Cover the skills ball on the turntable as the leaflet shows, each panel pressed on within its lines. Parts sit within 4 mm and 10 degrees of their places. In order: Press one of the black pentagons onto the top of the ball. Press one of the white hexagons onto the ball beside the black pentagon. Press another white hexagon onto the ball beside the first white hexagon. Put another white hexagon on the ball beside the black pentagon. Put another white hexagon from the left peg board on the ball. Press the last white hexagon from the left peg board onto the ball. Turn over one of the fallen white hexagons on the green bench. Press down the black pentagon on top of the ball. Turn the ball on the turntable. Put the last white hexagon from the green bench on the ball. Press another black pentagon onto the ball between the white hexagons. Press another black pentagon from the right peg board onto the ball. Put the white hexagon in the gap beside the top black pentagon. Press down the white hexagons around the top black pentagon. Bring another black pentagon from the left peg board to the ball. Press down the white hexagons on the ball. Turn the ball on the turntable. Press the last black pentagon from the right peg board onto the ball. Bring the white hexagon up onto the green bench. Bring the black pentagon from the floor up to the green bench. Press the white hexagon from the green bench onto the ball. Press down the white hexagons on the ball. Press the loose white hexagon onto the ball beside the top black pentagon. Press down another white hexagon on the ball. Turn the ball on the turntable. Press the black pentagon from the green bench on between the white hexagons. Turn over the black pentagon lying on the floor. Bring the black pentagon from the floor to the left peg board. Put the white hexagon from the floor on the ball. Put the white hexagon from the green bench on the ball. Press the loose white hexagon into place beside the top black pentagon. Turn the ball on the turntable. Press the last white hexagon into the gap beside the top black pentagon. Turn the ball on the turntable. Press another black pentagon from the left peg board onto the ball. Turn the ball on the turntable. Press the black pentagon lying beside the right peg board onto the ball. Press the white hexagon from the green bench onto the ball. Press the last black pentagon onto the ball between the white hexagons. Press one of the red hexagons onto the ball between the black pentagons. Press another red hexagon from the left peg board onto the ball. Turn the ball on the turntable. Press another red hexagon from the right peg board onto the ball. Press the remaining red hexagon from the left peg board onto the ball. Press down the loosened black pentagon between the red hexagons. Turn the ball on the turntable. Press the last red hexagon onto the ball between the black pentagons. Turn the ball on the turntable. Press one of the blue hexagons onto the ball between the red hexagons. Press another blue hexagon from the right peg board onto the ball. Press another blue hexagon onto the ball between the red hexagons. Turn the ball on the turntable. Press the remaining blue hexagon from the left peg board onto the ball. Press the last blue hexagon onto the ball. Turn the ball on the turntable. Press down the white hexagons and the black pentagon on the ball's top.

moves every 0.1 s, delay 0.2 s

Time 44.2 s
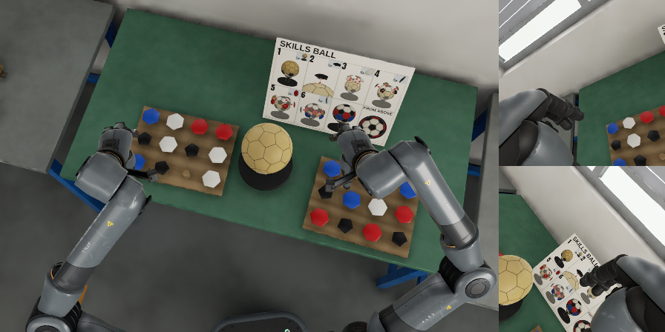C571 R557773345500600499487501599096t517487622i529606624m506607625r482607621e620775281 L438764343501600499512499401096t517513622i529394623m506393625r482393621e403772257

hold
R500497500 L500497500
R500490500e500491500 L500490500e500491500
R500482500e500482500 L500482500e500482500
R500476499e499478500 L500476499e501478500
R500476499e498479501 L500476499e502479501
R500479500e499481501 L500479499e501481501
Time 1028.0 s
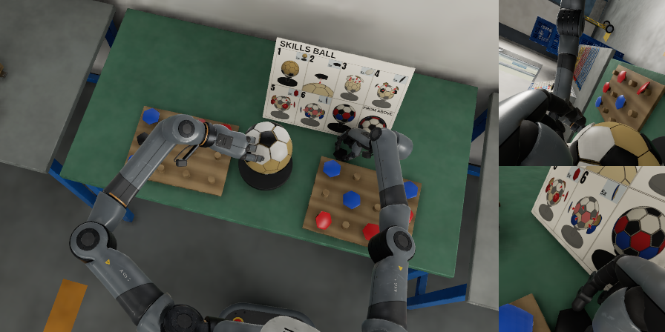C571 R580889394461589476465510593013t516527623i525567624m506545563r487542557e592814302 L502824373536588532410524537060t516506623i528402625m506456575r487460567e412794301

L517492511489485506500
L517493510489485506500
L517496509489486507500
L515498509490486507500
L512500508491487506500
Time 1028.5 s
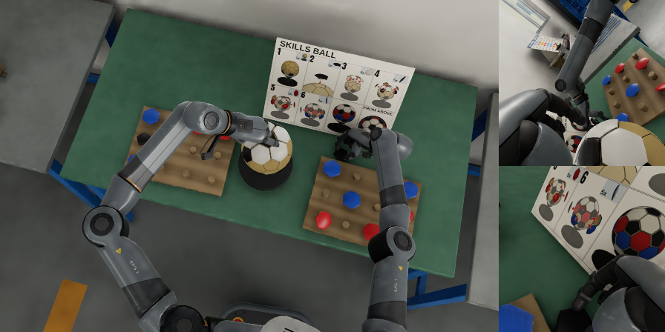C571 R580889394461589476465510593013t516527623i525567624m506545563r487542557e592814302 L511820378517597519401516506060t516506623i528402625m506456575r487460567e422786309

L509502506492488505500
L506503504493490504500
L504504503495492504500
L503505502497495503500
L502506501498497501500
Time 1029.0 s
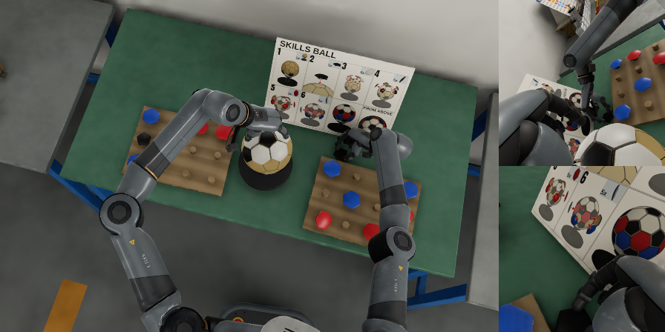C571 R580889394461589476465510593013t516527623i525567624m506545563r487542557e592814302 L517820381503600504402504481060t516506623i528402625m506456575r487460567e431781315

L501504501
hold
L501500500500500500500
hold
L500501501
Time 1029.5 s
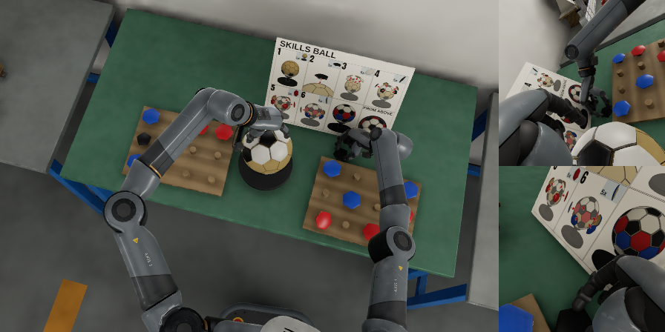C571 R580889394461589476465511593013t516527623i525567624m506545563r487542557e592814302 L518822381500600500403501476060t516506623i528402625m506456575r487460567e433781315

L500505502
L501508502
L501510502
L501510502500500501500
L501511502
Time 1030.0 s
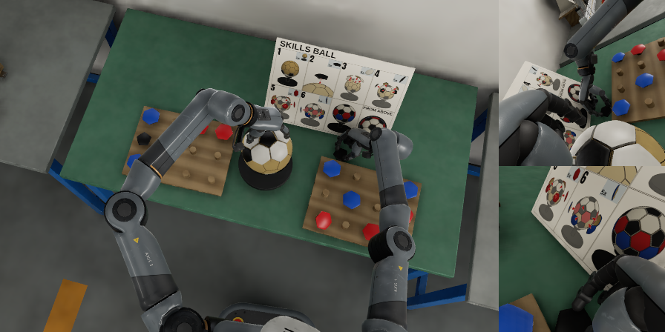C571 R580889394461589476465510593013t516527623i525567624m506545563r487542557e592814302 L518824381500600500403500476060t516506623i528402625m506456575r487460567e433781316

L501510501
L500510500
L500509500500501500500
L500508500499507500500t501499501
L500507501499515500500t501498501
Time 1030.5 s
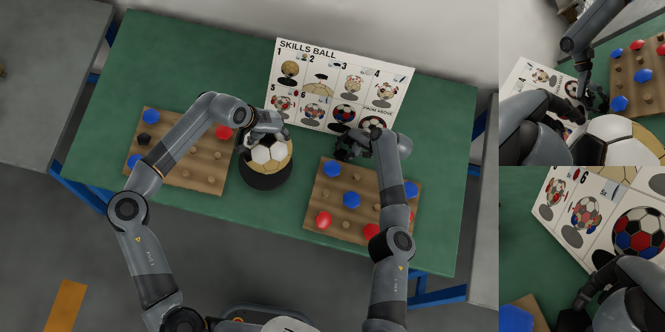C571 R580889394461589476465510593013t516527623i525567624m506545563r487542557e592814302 L518829382500600500403500476062t516507623i528401625m506456575r487460567e434783316

L501507501499525500500
L501506501499532500500t499494502
L501505501499534500500i500503501
L502505500500531500500t498492502i499504501
L502505500500525500500t498492502
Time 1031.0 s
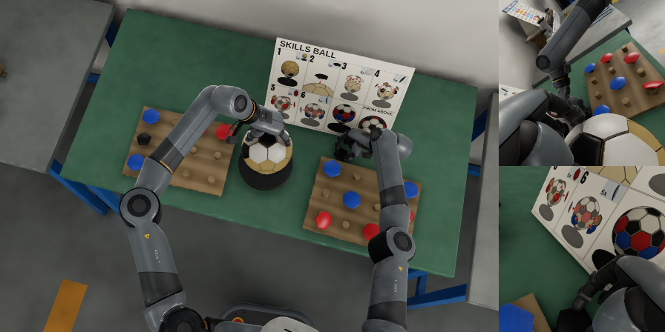C571 R580889393461589476465510593013t516527623i525567625m506545563r487542557e592814302 L519830382500600500400500510066t518511623i529399624m506456575r487460567e442787320

L501505500499519500500t498491502i500505501
L501505501499511500500t498490502i500505502
L501505501t498489502
Lt498488502i500506502
hold
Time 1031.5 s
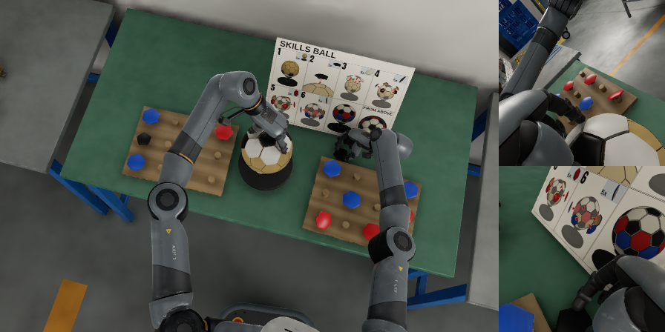C571 R580889393461589476465510593013t516527623i525567625m506545563r487542557e592814302 L519830382500600500412500548066t518510623i529399625m506456575r487460567e456789323

L502505500t498490502i500505501
R500501501e508501498 L502502500
R500499501e517501495 L502499501t498491502i500504501
R501497501501500499500e521500493 L502495501t498492502i499503501
R501495500501501499500t503513497i499486496r500501499 L502492500
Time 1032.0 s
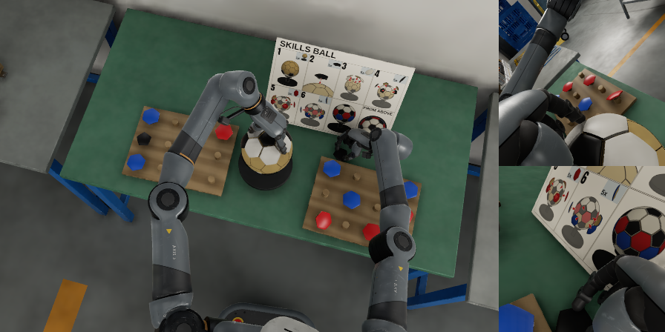C571 R580889393462589476465511593013t515527623i525567624m506545563r487542557e594814302 L519829382500600500412500548065t517509623i529399625m506456575r487460567e456789323

R501491500502502499500t503507499i499491498 L502490499501500499500t500496501i500501500
R500488499503503499500t503505499i500493498 L503489500501499498500t500499500i500497499
R499486499505504498500 L508488503501498495500t501505499i500496499
R500484499506504497500t502506499 L514489506502496491500t501507498
R500481497506505497500 L518491508503494488500t502507499i500498500
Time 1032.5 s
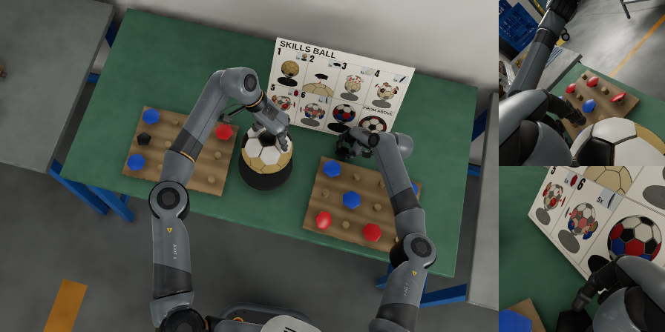C571 R581885394463590479468509594013t516526623i525567625m506545563r486543556e607814296 L520825382501600501412501548057t515502624i528401625m506456575r487460567e456787323

R498481494506505497500 L520492510503492485500t501498500i499504500
R497485494505503498500t501508498 L521491513503489483500t501490500i499510500
R498490496t501510498i499491498e509490495 L520491515502488482500t500486501i499510500
R499491497501499500500t501508498i499493498 L518490517502487482500t500488500i499507499
R498488496501497500500t502506499i500494499 L515490518502486483500t500488500i500507499
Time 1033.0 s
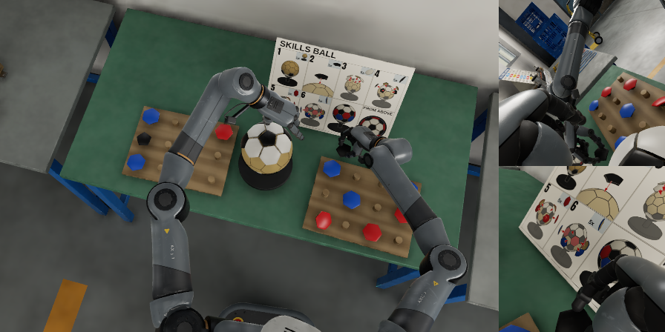C571 R580876392467594492476500597013t516526623i525566624m506545563r486543556e621807288 L531820387524597506409520536058t517504624i528403626m506456575r487460567e455791323

R497486494503495500500 L510489519502485483500t500488500i499511500
R496484493505493499500 L507488519501484483500t500489500i499511500
R496485493505491499500 L502488520500484484500t500491500i499512500
R494485494506490499500 L499488521500484485500t500493500i499512500
R493486493507489498500 L495489523499483485500t500494500i500505500
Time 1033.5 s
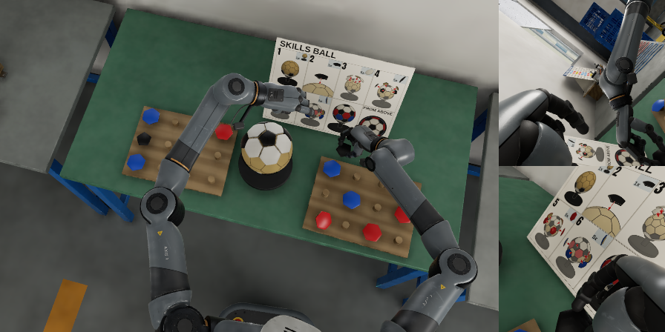C571 R579869389468595494469495595013t516526623i525567625m506545563r486543556e625804285 L539813398550585518414549513031t517485624i527418625m506456575r487460567e450798322

R492484492508488498500 L491490522498483485500t500499500i500505500
R492483492508488499500 L486491522498483486500t500498500
R490484492507488499500 L483491522498482487500t500497499i499507499r500500499
R490485491507489498500 L479493522497482488500t500498500i500501500r500499500
R489484491507489498500 L476496522496482488500r500499500
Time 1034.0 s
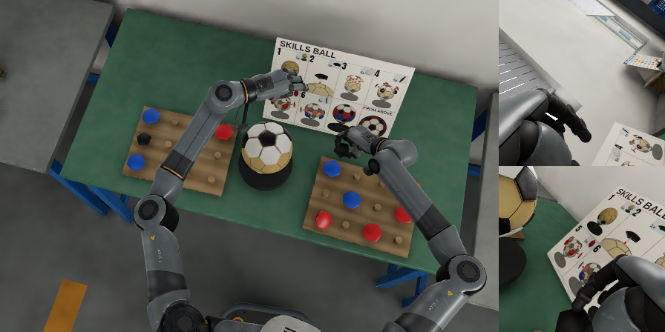C571 R575861386472596502450484585013t516526623i525567625m506545563r486543556e628802282 L535807410563570534430570485019t517479624i526430625m506456575r487460567e445807319

R489483491508488499500 L473498521495482488500r500500501
R489484491508488499500e504495496 L470499520495482489500
R488485491507488498500t501507498i499493498e503496496 L467502519494481489500
R487484491507488498500i499494498e502498497 L465505518493481489500
R486485490507488499500 L462507516493482490500
